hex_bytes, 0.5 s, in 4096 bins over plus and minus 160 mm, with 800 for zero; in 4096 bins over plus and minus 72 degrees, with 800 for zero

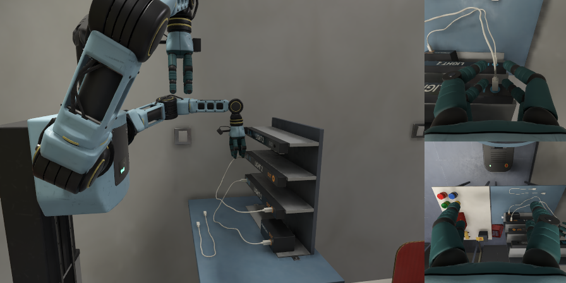R -82 -11 684, 0 100 0, -14 0 99, 112, tips 19 -66 131, 19 66 131, -19 66 131, -19 -66 131. L 118 277 1177, 6 100 1, -16 0 99, 25, tips 19 20 131, 19 -21 131, -19 -20 131, -19 20 131. Base. Camera 564, 0 18 98, 100 0 0

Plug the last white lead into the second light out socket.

8058037FF8008008000008008008008008008008008008008008008009AE7DD8217E77ED71AC73800800800800800800800800800800800800800800800
